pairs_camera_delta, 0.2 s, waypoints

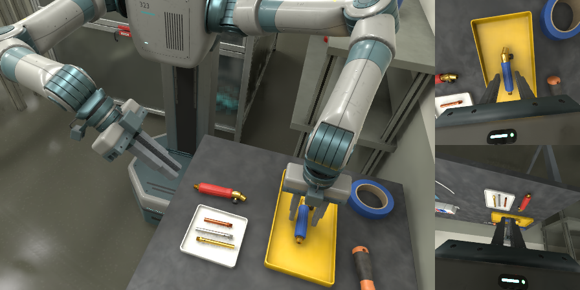R -98 56 685, 68 62 39, 22 -68 70, 13. L 208 174 757, 2 66 75, 95 21 -22, 42. Camera 680, 5 -71 -70

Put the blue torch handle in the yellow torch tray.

R: position x=+0 y=-1 z=+0 | L: position x=+9 y=-45 z=-22
